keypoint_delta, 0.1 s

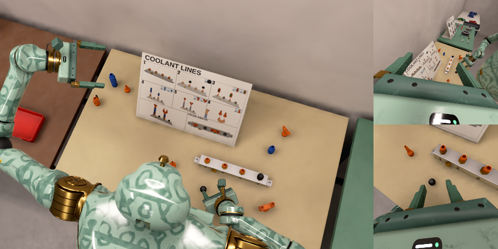R 70 1582 385, -26 77 58, 91 0 41, 49. L -274 1151 661, 93 35 7, 3 13 -99, 110. Base. Camera 1663, -1 93 38, 100 1 0

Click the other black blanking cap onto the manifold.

R486512498498502495496502498 L500500500
